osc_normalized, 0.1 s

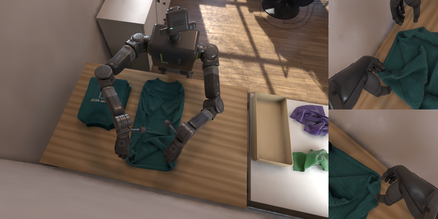R 701 -132 106, -7 -1 -100, 100 5 -7, 46, tips 15 17 124, 21 77 125, 4 77 125, -12 78 121, -28 80 109. L 665 104 104, -9 4 -100, -88 47 10, 56, tips 15 -11 124, 21 -82 126, 4 -82 125, -13 -83 121, -27 -85 109. Base. Camera 834 112 1070, -39 -9 -92, -21 98 -1

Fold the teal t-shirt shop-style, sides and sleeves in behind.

[0.013, 0.006, -0.060, 0.007, -0.026, -0.018, 0.04, 0.000, 0.000, 0.000, 0.000, 0.000, 0.000, 0.000, 0.000, 0.000, 0.000, 0.000, 0.000, 0.000, 0.000, 0.000, 0.001, -0.018, -0.060, -0.017, -0.018, -0.048, -0.17, 0.000, 0.000, 0.000, 0.000, 0.000, 0.000, 0.000, 0.000, 0.000, 0.000, 0.000, 0.000, 0.000, 0.000, 0.000, 0.000, 0.000, 0.000]
